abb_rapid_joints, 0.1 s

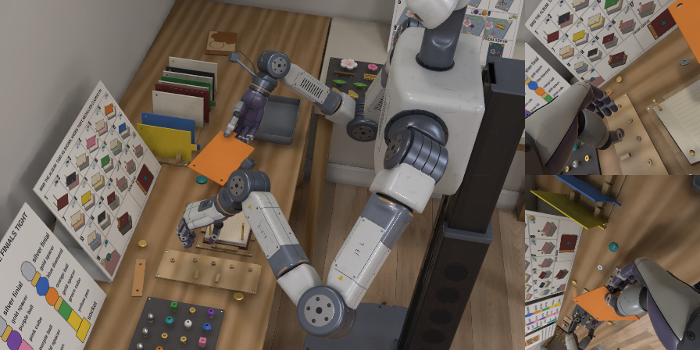R joints 12 16 -5 118 52 -93 123, 503 -99 166, 27 95 -17, 19 -22 -96, 0, tips 16 43 123, 20 56 125, 5 55 124, -13 53 122, -28 54 110. L joints 26 45 -41 122 24 -82 51, 498 201 96, 0 0 -100, -100 0 0, 31, tips 15 -24 125, 21 -70 126, 4 -70 126, -12 -70 122, -28 -72 110. Torso joints 734. Base. Camera 230 1342 1325, 9 -75 -66, -98 -17 6
T_ROB_R: MoveAbsJ [11.7,15.9,-4.7,117.9,52.5,-92.7,123.4], vmax, fine, tool0;
T_ROB_R: g_MoveTo 0.0;
T_ROB_R: Set_thumb [15.9,43.1,122.5];
T_ROB_R: Set_index [20.3,56.5,124.6];
T_ROB_R: Set_middle [4.5,55.2,124.2];
T_ROB_R: Set_ring [-12.5,53.2,121.5];
T_ROB_R: Set_little [-27.6,54.3,109.5];
T_ROB_L: MoveAbsJ [25.9,44.7,-40.8,122.2,23.6,-82.5,50.8], vmax, fine, tool0;
T_ROB_L: g_MoveTo 31.0;
T_ROB_L: Set_thumb [14.7,-23.9,124.6];
T_ROB_L: Set_index [21.0,-70.0,125.6];
T_ROB_L: Set_middle [4.2,-69.9,125.8];
T_ROB_L: Set_ring [-12.4,-70.4,121.6];
T_ROB_L: Set_little [-27.6,-72.4,109.6];
Set_torso [734.2];
Set_base [0.0,0.0,0.0];

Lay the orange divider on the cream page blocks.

T_ROB_R: MoveAbsJ [15.2,12.9,-11.3,110.3,55.3,-94.5,120.5], vmax, fine, tool0;
T_ROB_R: Set_thumb [17.4,59.3,115.1];
T_ROB_R: Set_index [20.0,45.3,120.3];
T_ROB_R: Set_middle [4.0,52.1,122.4];
T_ROB_R: Set_ring [-12.2,51.5,120.4];
T_ROB_R: Set_little [-27.7,54.7,109.5];
T_ROB_L: MoveAbsJ [25.9,44.7,-40.8,122.2,23.6,-82.4,50.8], vmax, fine, tool0;
T_ROB_L: g_MoveTo 30.9;
T_ROB_L: Set_thumb [14.7,-23.7,124.6];
T_ROB_L: Set_index [20.9,-69.4,125.7];
T_ROB_L: Set_middle [4.2,-69.8,125.9];
T_ROB_L: Set_ring [-12.4,-70.4,121.7];
T_ROB_L: Set_little [-27.5,-72.2,109.6];
Set_base [0.0,0.1,0.0];
